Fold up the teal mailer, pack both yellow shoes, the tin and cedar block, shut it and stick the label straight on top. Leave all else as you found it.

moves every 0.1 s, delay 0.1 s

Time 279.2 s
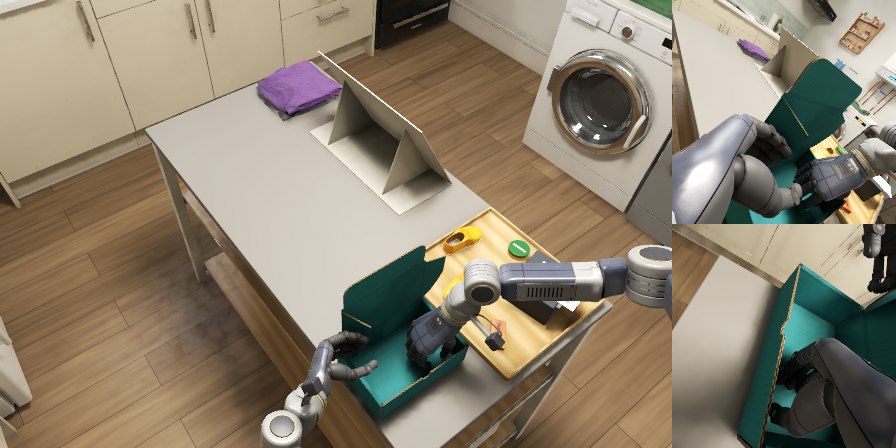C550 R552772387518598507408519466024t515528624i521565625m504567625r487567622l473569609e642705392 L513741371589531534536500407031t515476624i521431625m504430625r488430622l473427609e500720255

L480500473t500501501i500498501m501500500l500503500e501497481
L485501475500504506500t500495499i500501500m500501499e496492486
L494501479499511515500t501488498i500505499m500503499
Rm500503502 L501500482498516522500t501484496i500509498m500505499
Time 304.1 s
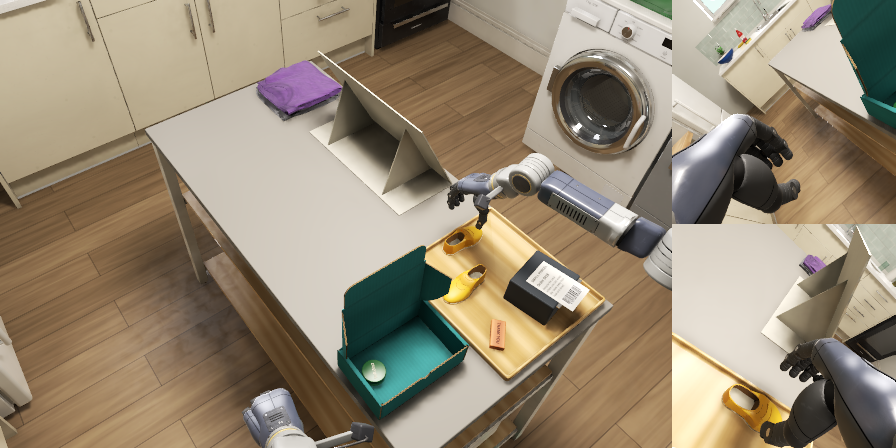C550 R576747466500600500439500579066t515506624i522587626m504587625r487588622l472590609e652698394 L478729334493598516541517410025t515473624i521433626m504434625r488433622l473431609e494683224

hold
R500501499
R500501499
hold
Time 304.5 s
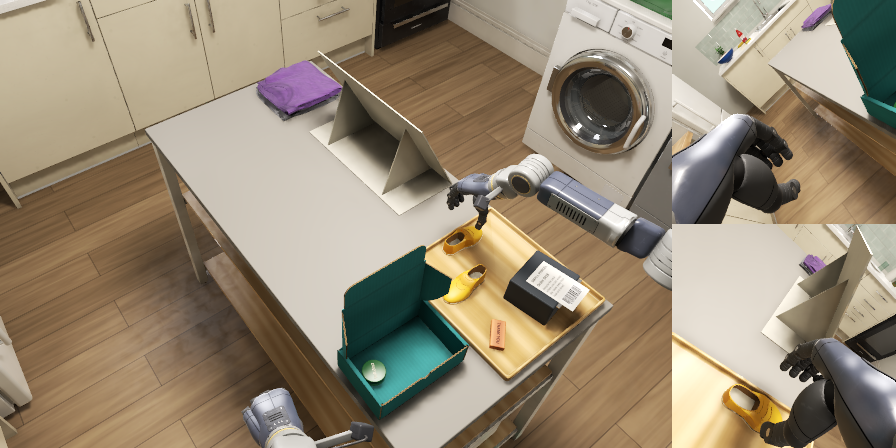C550 R576747466500600500439500579066t515506624i522587626m504587625r487588622l472590609e652698394 L478729334493599516541517410025t515473624i521433626m504434625r488433622l473431609e494683224

hold
R501517499
R502534500
R501540500
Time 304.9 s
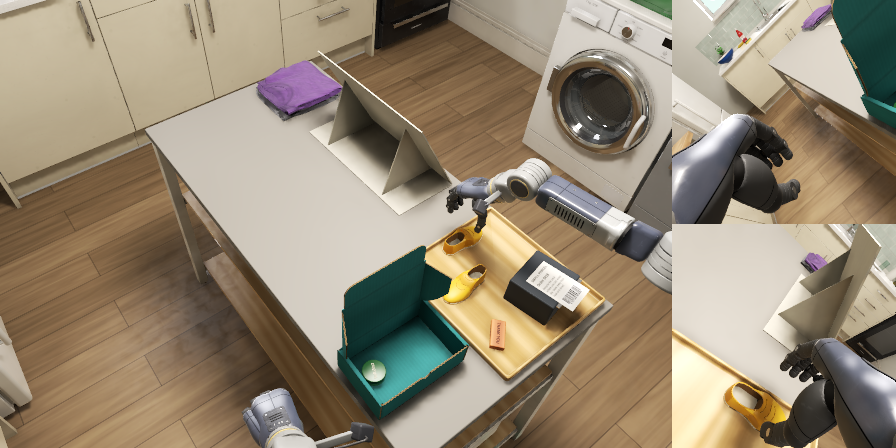C550 R576755466500600500439500579066t515506624i522587626m504587625r487588622l472590609e650701393 L478729334493599516541517410025t515473624i521433626m504434625r488433622l473431609e494683224

R500537500e491512496
R501529499e493508497
R501519499
R500509498
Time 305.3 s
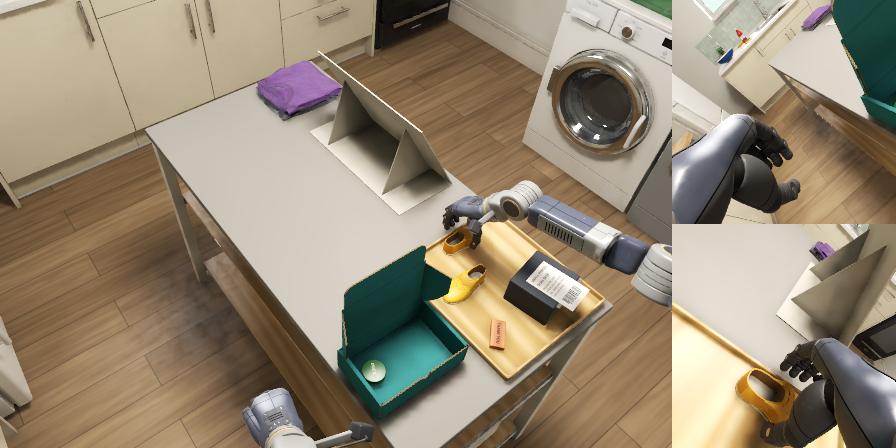C550 R576768466500600500439500579066t515506624i522587626m504587625r487588622l472590609e648706391 L478729335493599516541517410025t515473624i521433626m504434625r488433622l473431609e494683224

R501502499
hold
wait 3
R501498499
R501497499
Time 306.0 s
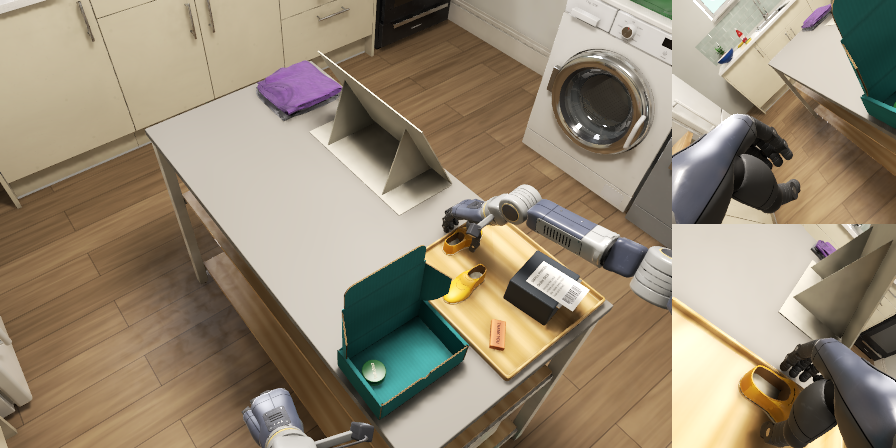C550 R576769466500600500439500579066t515506624i522587626m504587625r487588622l472590609e648706391 L478729334493599516541517410025t515473624i521433626m504434625r488433622l473431609e494683224

hold
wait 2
Rt500506500i499495500m500495500r500495500l500496500
hold
Rm500495500r500495500l500496500
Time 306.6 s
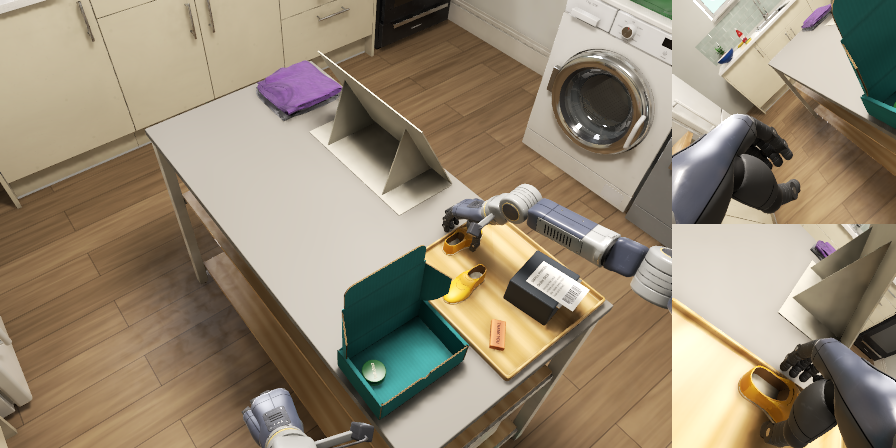C550 R576768466500600500439500579062t515509624i521585626m504585625r487586622l473587609e648706391 L478729334493599516541517410025t515473624i521433626m504434625r488433622l473431609e494683224

Rt500504500i500495500m500495500r500495500l500495500
Rt500504500i500495500m500495500r500495500l500495500
Rt500504500i500495500m500495500r500495500l500495500
Rt500504500i500495500m500495500r500495500l500495500
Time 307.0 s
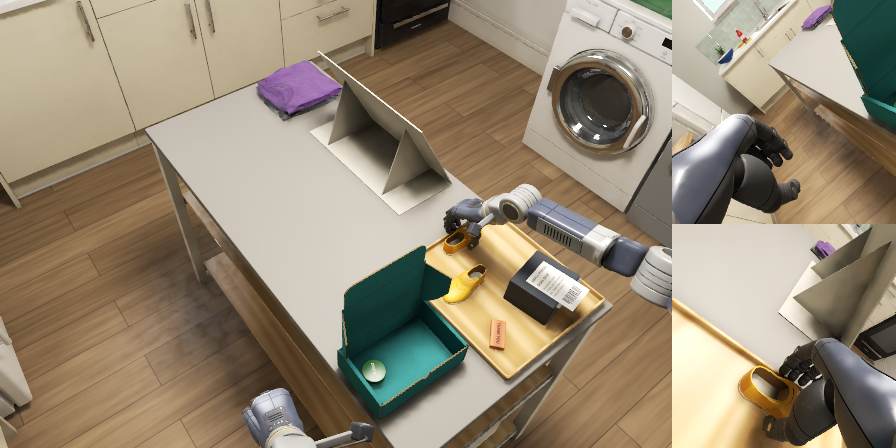C550 R576768466500600500439500579050t515514624i521579626m504579625r487579622l473581609e648706391 L478729334493599516541517410025t515473624i521433626m504434625r488433622l473431609e494683224

Rt500504500i500495500m500495500r500495500l500495500
Rt500504500i500495500m500495500r500495500l500495500
Rt500504500i500494500m500495500r500495500l500495500
Rt500499500i500494500m500499500r500494500l500495500
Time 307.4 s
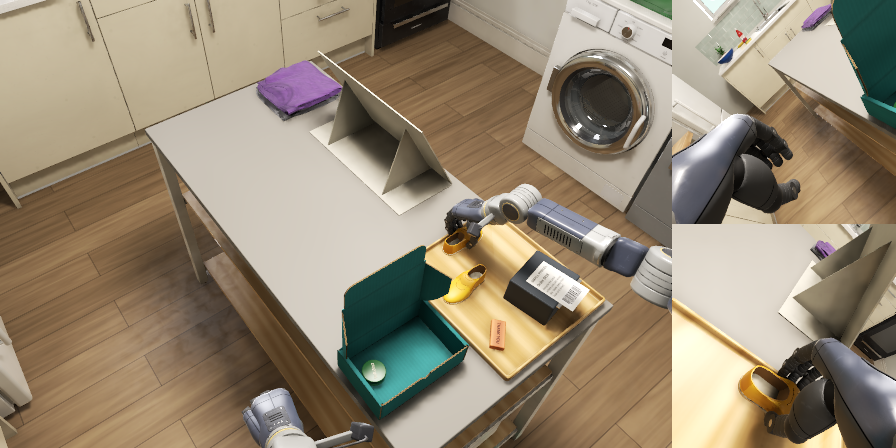C550 R576768466500600500439500579041t515518624i521574626m504574626r487574622l473576609e648706391 L478729334493599516541517410025t515473624i521433626m504434625r488433622l473431609e494683224

Ri500494500r500494500l500495500
Rt500504499i500498499m500498499r500495500l500495500
Rt500514498i500497499m500496499r500499500
Rt501521496i500495498m500495498r500498499
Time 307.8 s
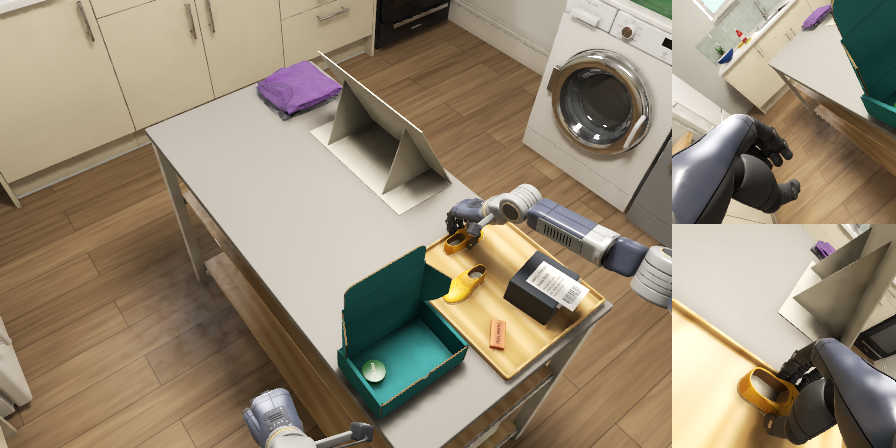C550 R576768466500600500439500579039t516516624i521569625m504572625r487569622l473569609e648706391 L478729334493599516541517410025t515473624i521433626m504434625r488433622l473431609e494683224

Ri500493498
Rt500519497i500491498m500494499l500499500
Rr501497499
hold
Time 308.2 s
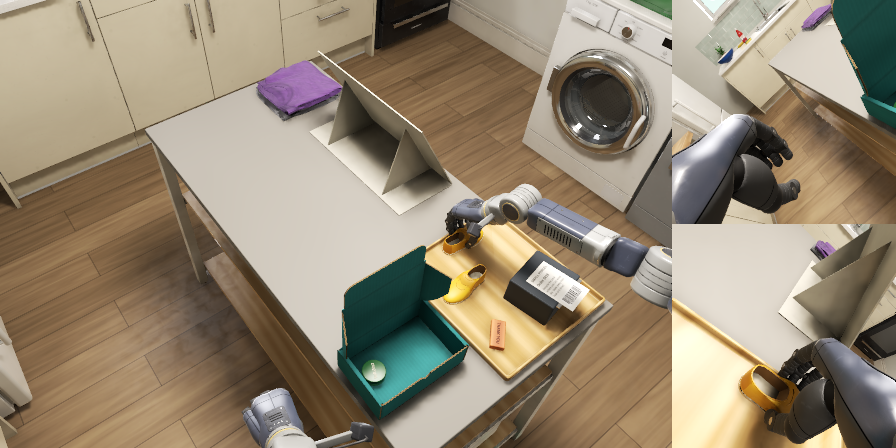C550 R576768466500600500439500579036t516519624i521570625m503571626r487570622l473567609e648706391 L478729334493599516541517410025t515473624i521433626m504434625r488433622l473431609e494683224

Rt499518496
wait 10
R500496499
R500489499
R501478499t498518496m501493498r500498499
R502467499
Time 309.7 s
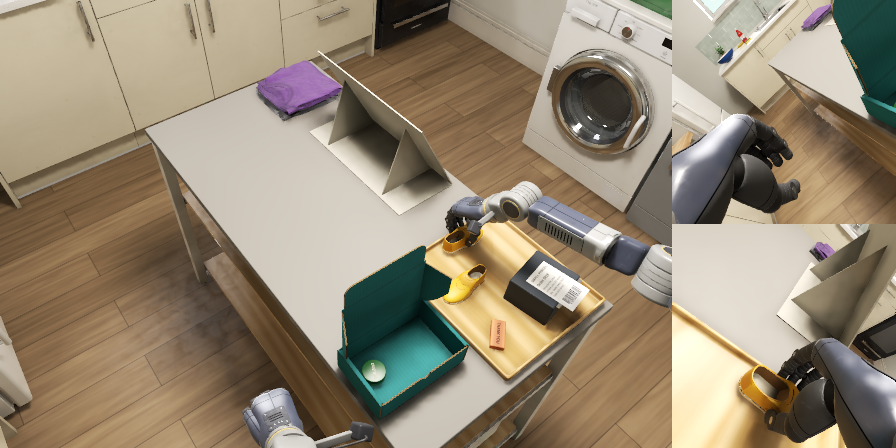C550 R576764466500600500439500579036t516519624i521570625m504572626r488570622l473567609e649704392 L477729335493599516541517410025t515473624i521433626m504434625r488433622l473431609e494683224

R501469499
R501483499
hold
hold
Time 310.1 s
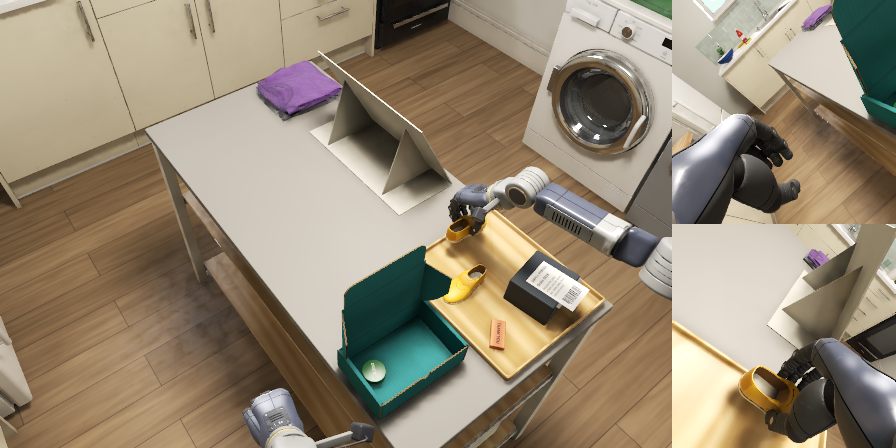C550 R576756466500600500439500579036t515519624i521570625m504572626r487570621l473567609e651702393 L478729334493599516541517410025t515473624i521433626m504434625r488433622l473431609e494683224

hold
hold
R501482482501501501500e515496499
R501466465502501502500
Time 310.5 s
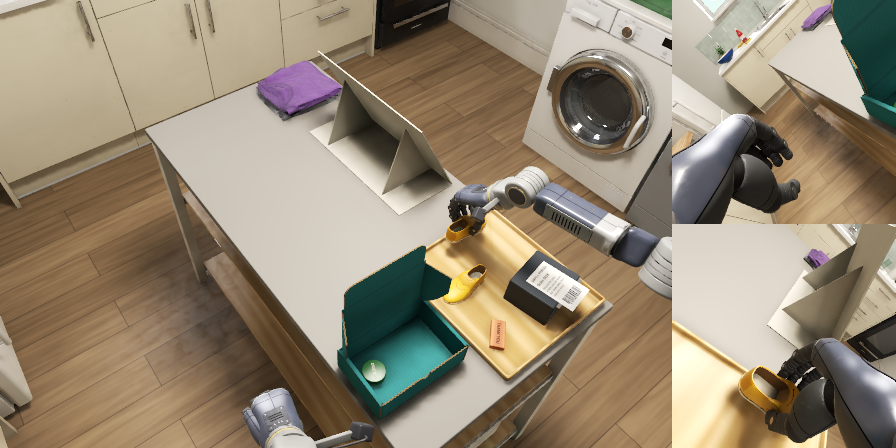C550 R576753464499600500440499580036t515519624i521570625m504572626r487570621l473567609e654701393 L477729335493599516541517410025t515473624i521433626m504434625r488433622l473431609e494683224

R503467453503501502500
R503478445503501502500
R502490437503501502500e528516482
R502498431504501503500e524520479
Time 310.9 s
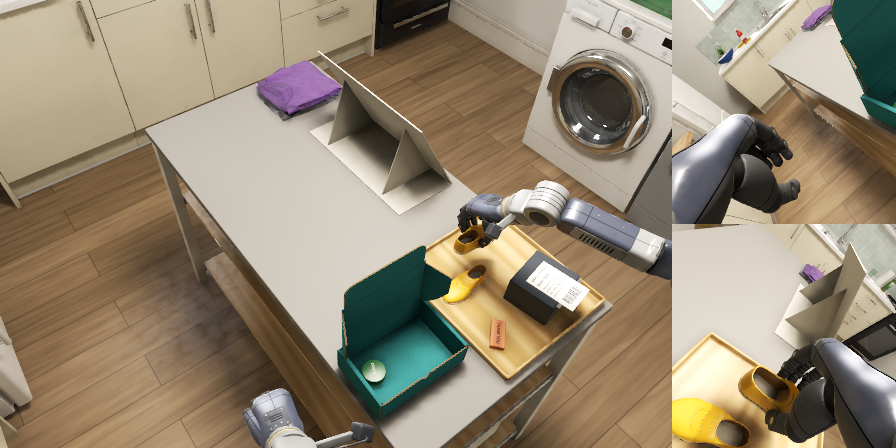C550 R577743441496600506441493580036t515519624i521570625m504572626r487570621l473567609e667705387 L478729334493599516541517410025t515473624i521433626m504434625r488433622l473431609e494683224

R502501428504500503500e520524475
R503502428503500502500e514525474
R503502428503501502500e509525474
R501502429504501503500t501518496m500493497r500499500e504525475
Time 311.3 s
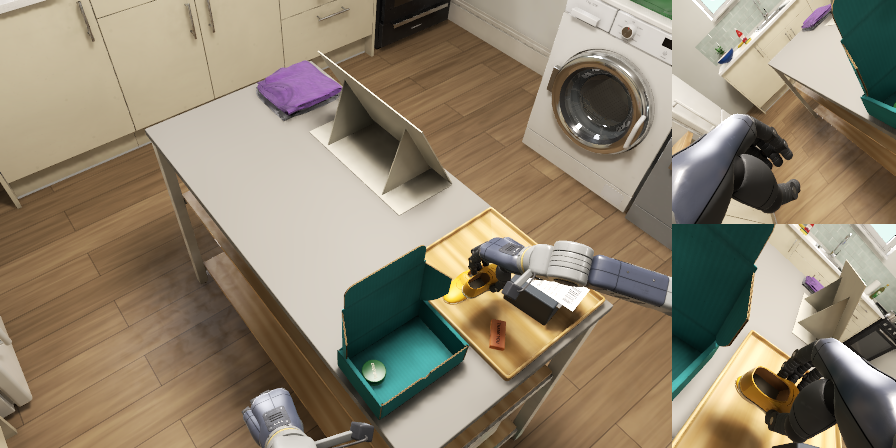C550 R578744410492599513442485580036t515519624i521570625m504572626r487570621l473567609e674716375 L478729334493599516541517410025t515473624i521433626m504434625r488433622l473431609e494683224

R497502433503501503500e496523480
R489502442503501502500e484522489
R471504461502500502500e463519501
R454506478501500501500e447516509
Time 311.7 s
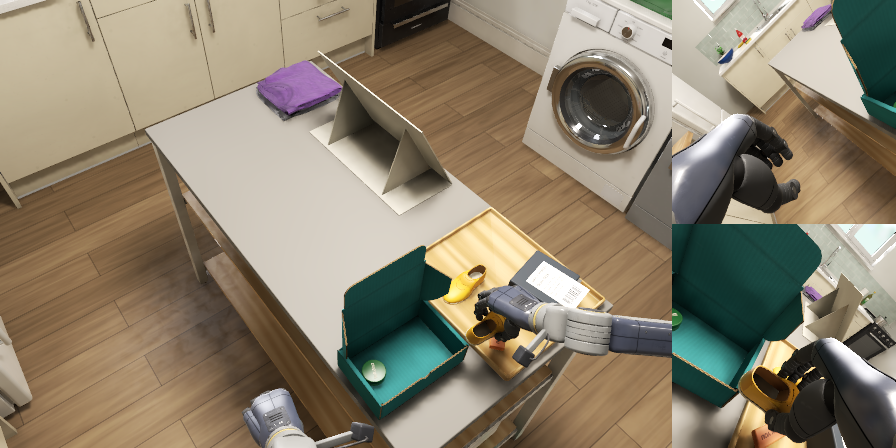C550 R572744387487598518444478580036t515519624i521570625m504572625r487570622l473567609e667726370 L478729334493598516541517410025t515473624i521433626m504434625r488433622l473431609e494683224

R448508488e442510511
R449508493501500500500e447504510
R452507497501500501500e452498510
R455507500e457494509
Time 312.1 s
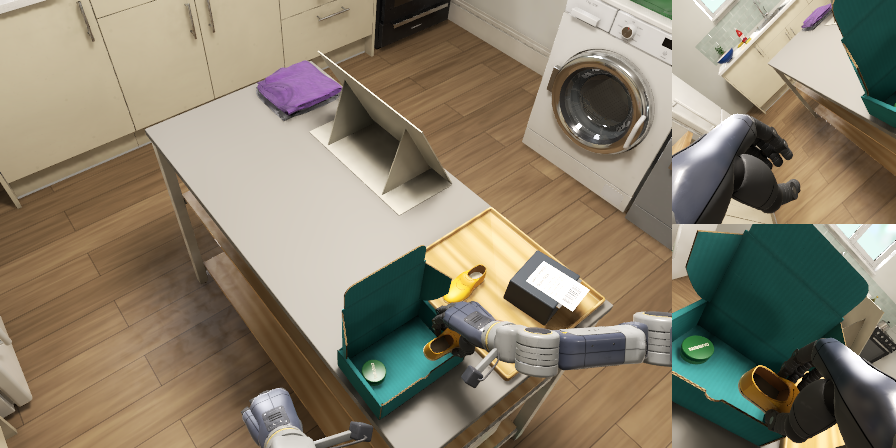C550 R550748384488597519444478580036t515519624i521570625m504572625r487570622l473567609e643728374 L477729334493599516541517410025t515473624i521433626m504434625r488433622l473431609e494683224

R463511503
R471516508
R481523512
R488526514
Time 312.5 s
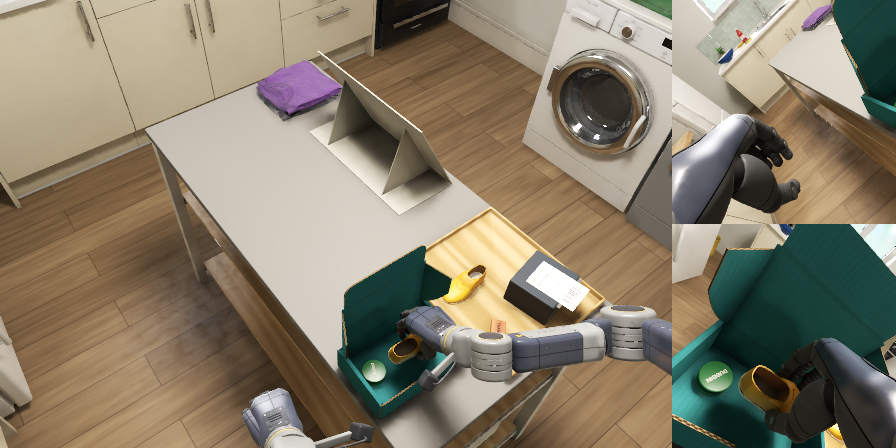C550 R536755386488597519444478580036t515519624i521570625m504572625r487570622l473567609e633726375 L477729334493599516541517410025t515473624i521433626m504434625r488433622l473431609e494683224

R494526513
R496523509e501501499
R499519505
R501514502
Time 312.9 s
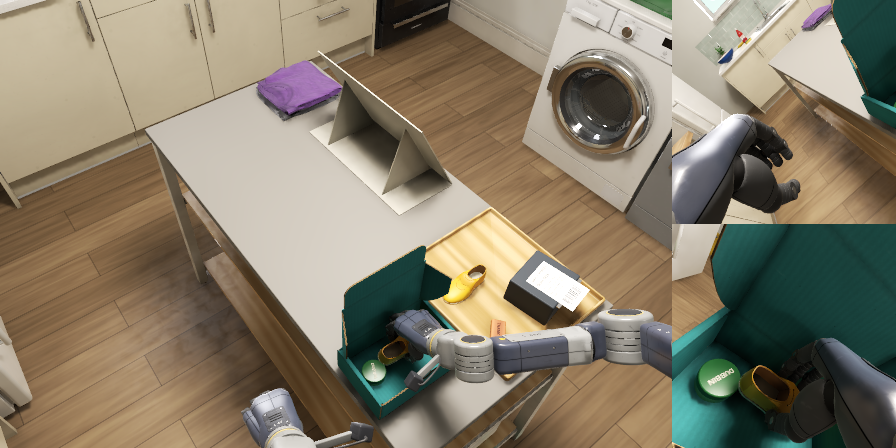C550 R533766390487597519444477580036t515520624i521570625m504572625r487570622l473567609e633727374 L477729334493599516541517410025t515473624i521433626m504434625r488433622l473431609e494683224

R502509500r500498500
hold
hold
R500500501500500500500t501515497m500491497r501497499
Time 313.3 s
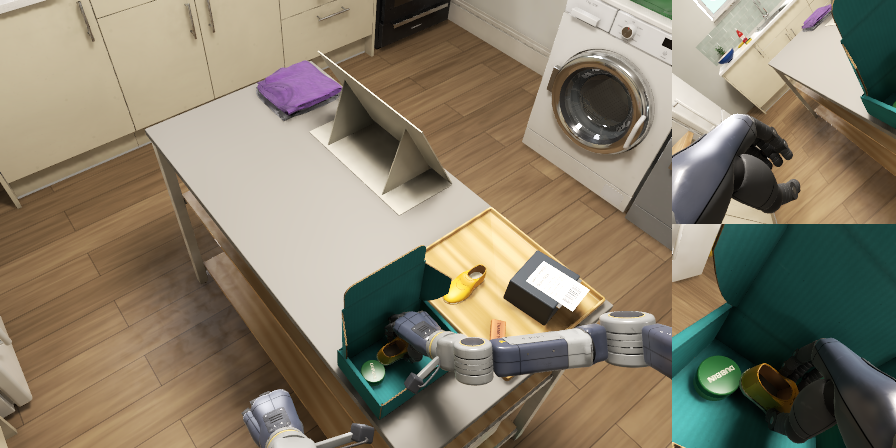C550 R533766390486597519444476580036t515521624i521571625m504573625r487570622l473567609e633728373 L478729334493598516541517410025t515473624i521433626m504434625r488433622l473431609e494683224

hold
hold
R502501499
hold
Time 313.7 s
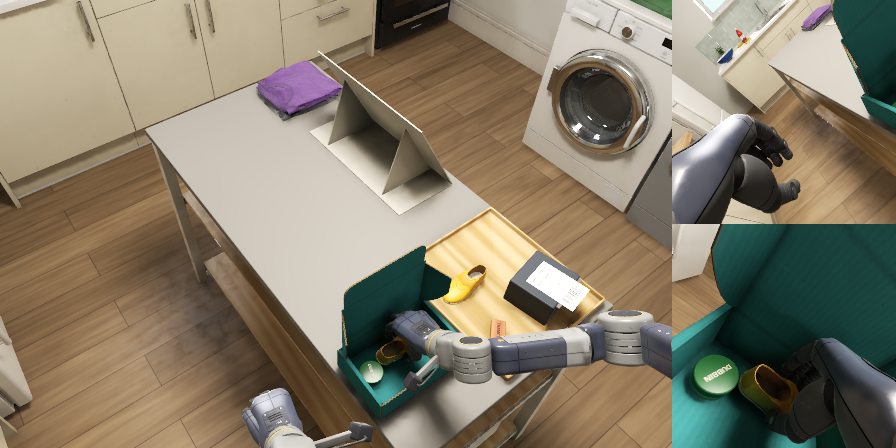C550 R533766390486597519444477580036t516520624i521570625m504572625r488569621l473567609e633728373 L477729334493599516541517410025t515473624i521433626m504434625r488433622l473431609e494683224

hold
Rt501517497m500493498r500499500
hold
Rt500511498i500494499m500495499
Rt500503500i500499500m500499500r500499500
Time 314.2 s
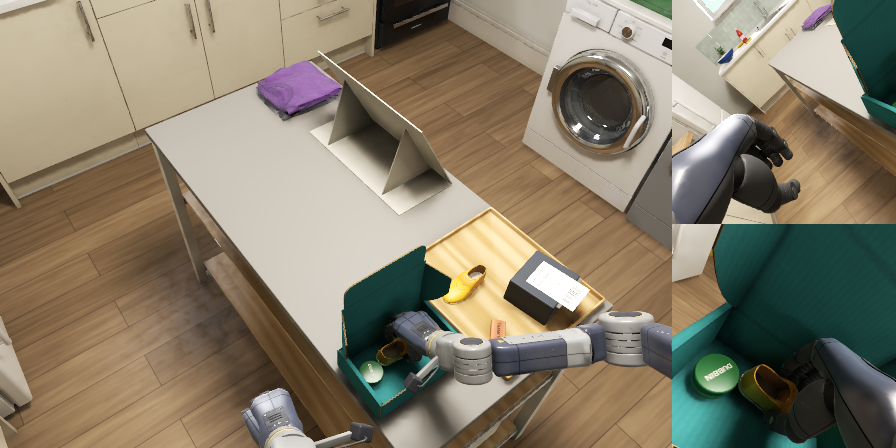C550 R533766390486597519444476580036t516519624i521570625m504572625r488569621l473567609e633728373 L477729334493599516541517410025t515473624i521433626m504434625r488433622l473431609e494683224

Rt500499500i500501500m500501500r500501500l500501500
Rt500498500i500502500m500502500r500503500l500503500
Rt500497500i500503500m500503500r500504500l500504500
hold
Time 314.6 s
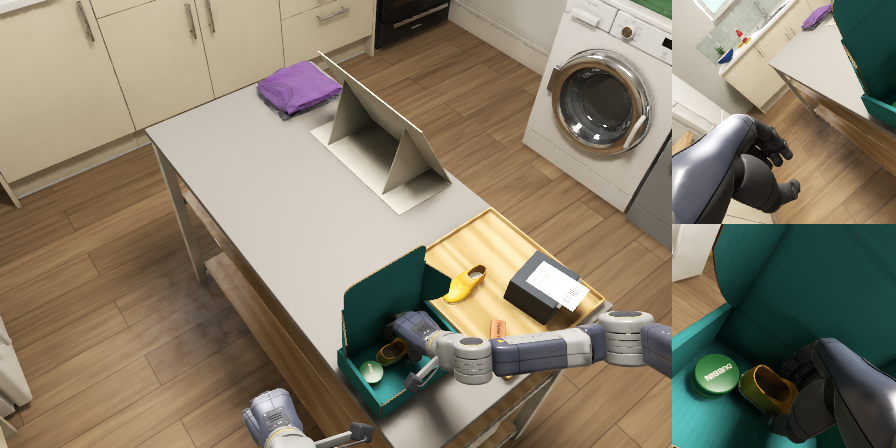C550 R533766390486597519444476580040t516517624i521572625m504573625r488571621l473569609e633728373 L477729334493599516541517410025t515473624i521433626m504434625r488433622l473431609e494683224

Rt500499500i500504500m500502500r500505500l500508500
Rt499501500l500508500
hold
hold
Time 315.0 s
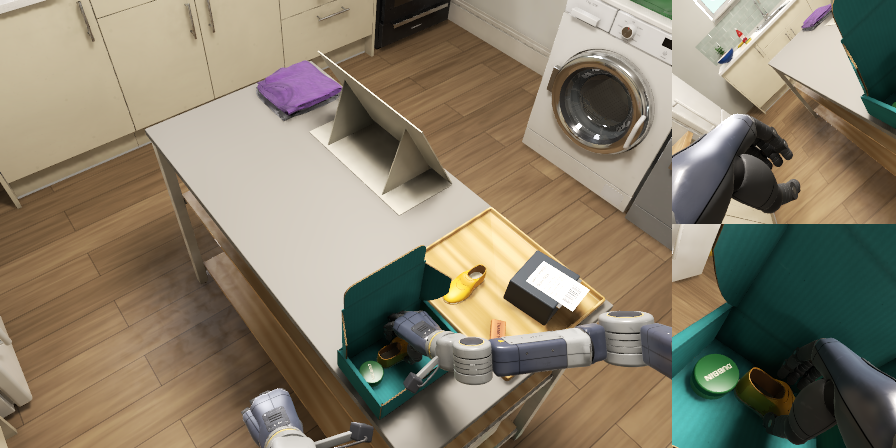C550 R533766390486597519444476580045t516516624i521576626m504576625r488576621l473578609e633728373 L477729334493599516541517410025t515473624i521433626m504434625r488433622l473431609e494683224

Rr500501500
Rm500501500
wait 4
R502500500
R502500501499500499500
hold
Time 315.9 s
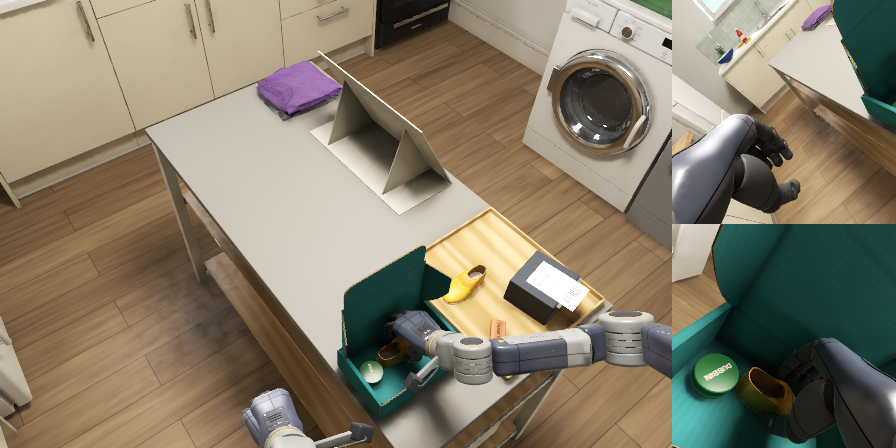C550 R533766391487597519444477580045t515517624i521576626m504577625r488577621l473579609e633728374 L477729334493599516541517410025t515473624i521433626m504434625r488433622l473431609e494683224

R501499500500500500500
hold
R501499499t500499500i500501500m501501500r500502500l500502500
R506483493t500490500i500510500m500510500r500510500l500510500
R512460485i500511500m500511500r500511500l500508500e502495506
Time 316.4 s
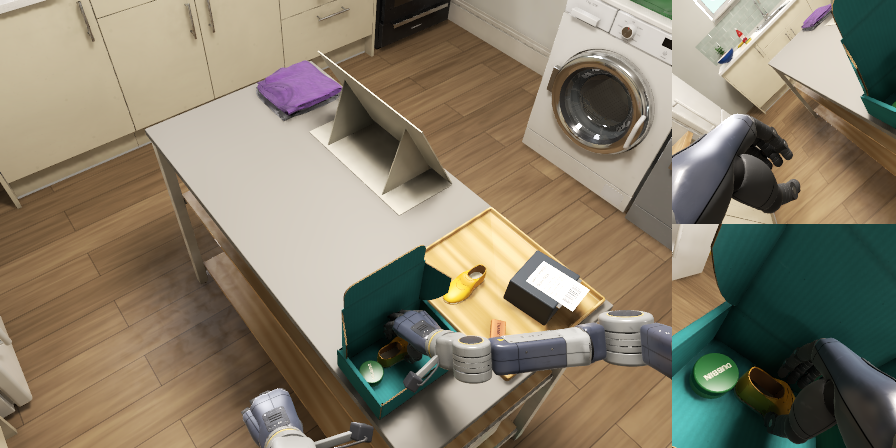C550 R533766390487597519444477580046t515516625i521577626m504577625r488578621l473580609e633728374 L477729334493599516541517410025t515473624i521433626m504434625r488433622l473431609e494683224

R528454483t500491500e513497505
R547464486m500503500l500502500e531503498
R560477493e548507491
R566484500l500502500e560498494
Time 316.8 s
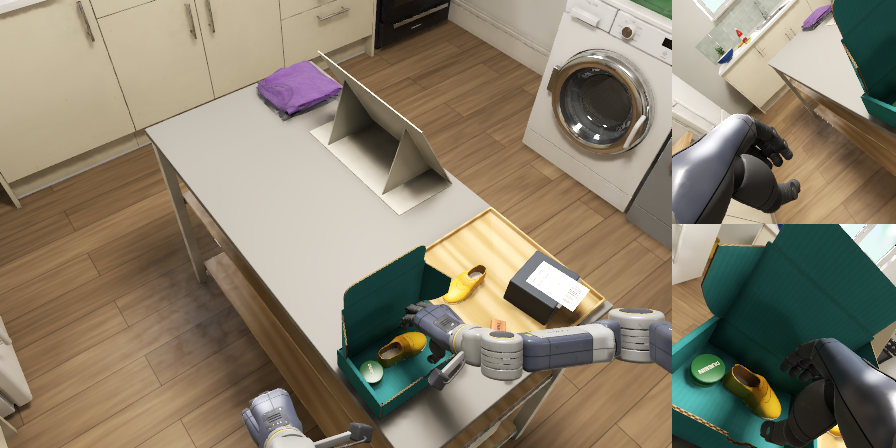C550 R548749384486597519444477580066t515506625i521587626m504587625r488588621l473589609e646729373 L477729334493599516541517410025t515473624i521433626m504434625r488433622l473431609e494683224

R568489507e568485498
R567492513e573478493
R551493529497500497500e556481490
R525494552494499495500e523480506
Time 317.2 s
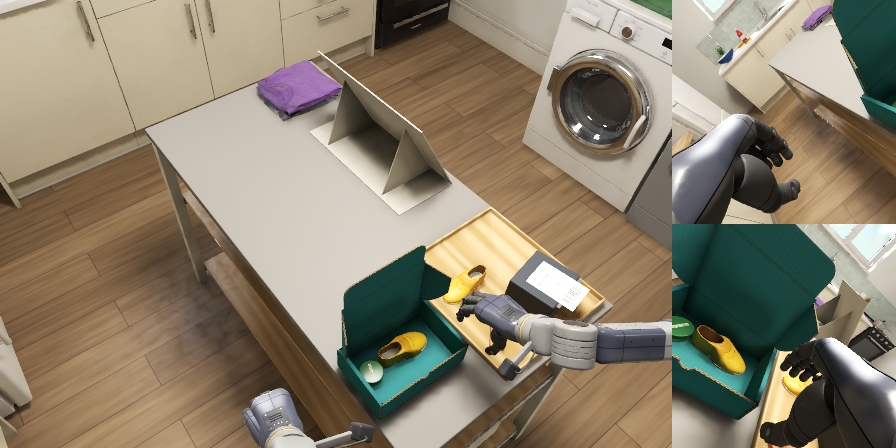C550 R575744389487597519444477580067t515506625i521587626m504587625r488588621l473589609e674722370 L478729334493599516541517410025t515473624i521433626m504434625r488433622l473431609e494683224

R505496568492498494500e500474525
R497496573492498494500e490470533
R497501573492498494500e485472530
R498511571493498495500e481477526
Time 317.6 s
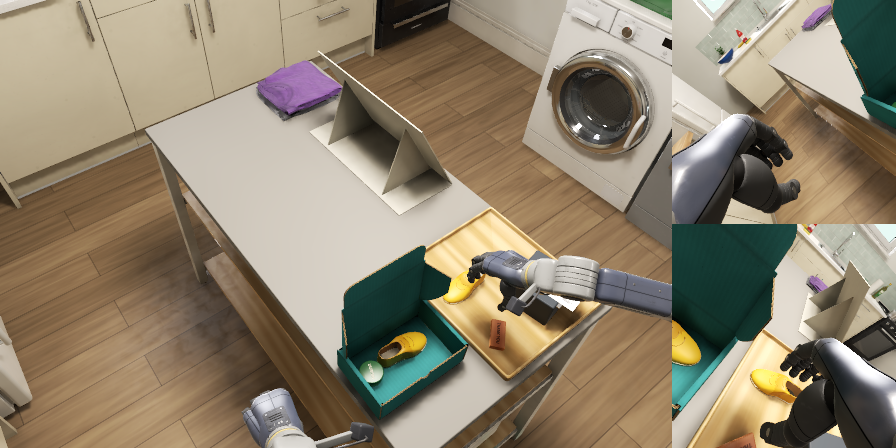C550 R578743413494600508441490580067t515506625i521587626m504587625r488588621l473589609e673713379 L477729335493599516541517410025t515473624i521433626m504434625r488433622l473431609e494683224

R500513554495499497500e483484518
R501506525
R502501505
R501500499
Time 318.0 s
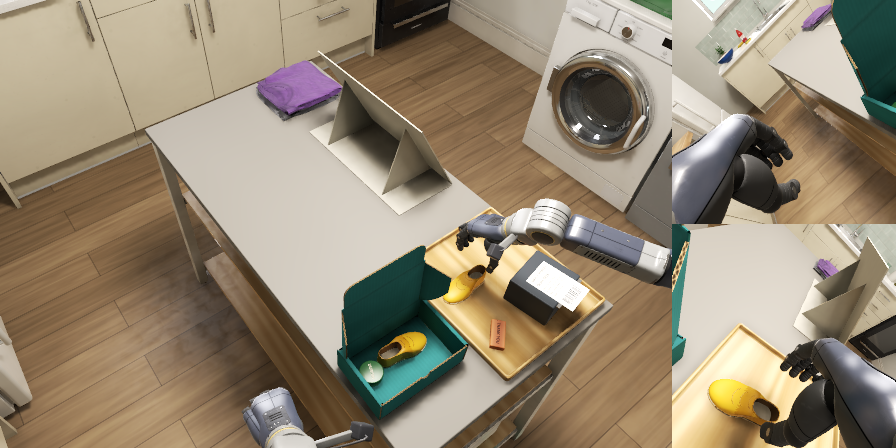C550 R577747435500600500439500579067t515506625i521587626m504587625r488588621l473589609e667706387 L478729335493599516541517410025t515473624i521433626m504434625r488433622l473431609e494683224

hold
R501510500
R502527500500499500500
R503538500
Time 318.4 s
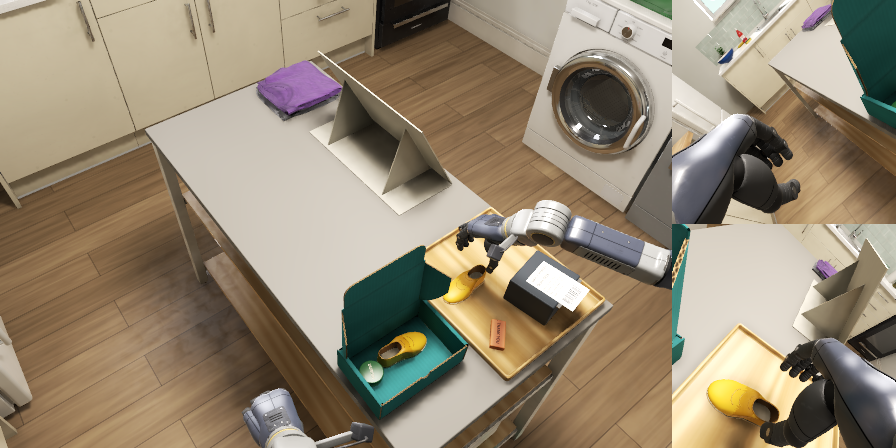C550 R577750435500600500439499579067t515506625i521587626m504587625r488588621l473589609e667708385 L478729334493599516541517410025t515473624i521433626m504434625r488433622l473431609e494683224

R502539499e497515492
R501533499
R501524500
R501514499
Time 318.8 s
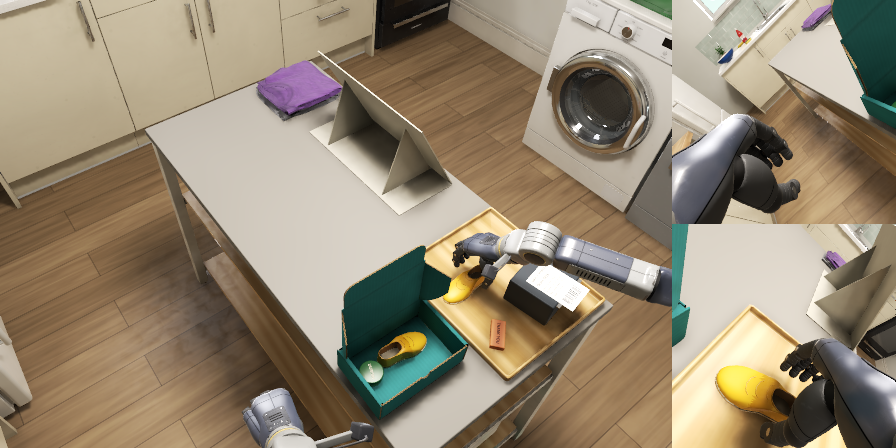C550 R577766435500600500438500579067t515506625i521587626m504587625r488588621l473589609e666714382 L478729334493599516541517410025t515473624i521433626m504434625r488433622l473431609e494683224

R501506499
hold
hold
hold
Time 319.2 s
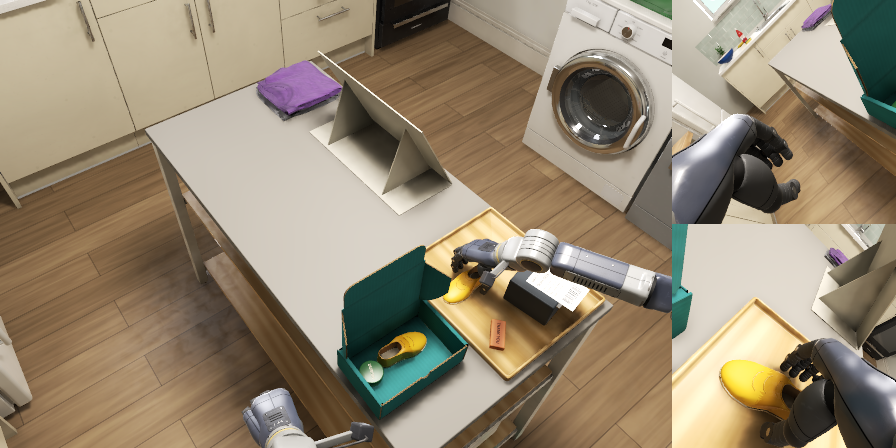C550 R577769435500600500438500579067t515506625i521587626m504587625r488588621l473589609e666715381 L478729334493599516541517410025t515473624i521433626m504434625r488433622l473431609e494683224

Rt500504500i500496500m500495500r500494500l500497500
Rl500497500
Rt500504500i500496500m500495500l499498500
Rt500504500i500495500m500495500r500495500l499502499
Rt500504500i500495500m500495500r500495500l499503498
